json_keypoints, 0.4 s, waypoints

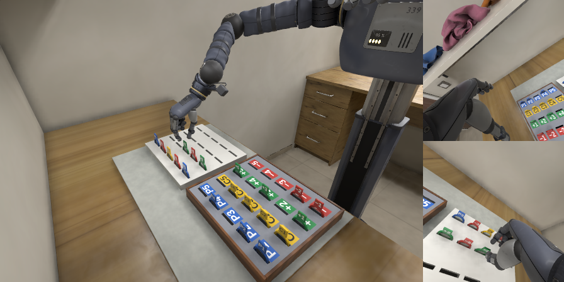R 599 -344 951, 6 -1 -100, 98 -18 6, 8, tips 15 30 124, 15 64 125, 6 44 74, -10 40 66, -21 39 59. L 580 81 1328, 0 0 -100, -100 0 0, 96, tips 15 12 123, 21 -106 124, 4 -106 125, -13 -107 122, -28 -104 102. Base. Camera 917 211 1325, -52 -67 -53, -78 63 -3
{"right": {"points": [591.5, -343.0, 1070.8, 585.1, -341.3, 950.2, 612.9, -346.4, 951.9], "thumb": [14.7, 30.3, 124.2], "index": [15.4, 63.7, 125.3], "middle": [6.3, 43.5, 74.3], "ring": [-9.7, 40.3, 66.2], "little": [-21.0, 39.2, 59.3]}, "left": {"points": [580.4, 81.3, 1448.4, 522.2, 81.2, 1328.5, 638.2, 81.3, 1328.4], "thumb": [15.0, 12.0, 123.1], "index": [21.1, -105.6, 124.2], "middle": [4.0, -106.2, 125.3], "ring": [-12.6, -106.9, 121.5], "little": [-28.1, -104.4, 102.2]}, "base": [0.0, 0.0, 0.000]}

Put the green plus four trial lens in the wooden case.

{"right": {"points": [591.6, -342.6, 1068.4, 585.3, -341.1, 947.8, 613.0, -346.2, 949.6], "thumb": [14.7, 30.5, 124.2], "index": [15.2, 64.3, 125.0], "middle": [6.1, 43.7, 73.9], "ring": [-9.7, 40.3, 66.3], "little": [-21.4, 39.3, 58.7]}, "left": {"points": [580.3, 81.5, 1448.4, 522.2, 81.5, 1328.5, 638.2, 81.6, 1328.3]}, "base": [-0.2, 0.0, 0.000]}
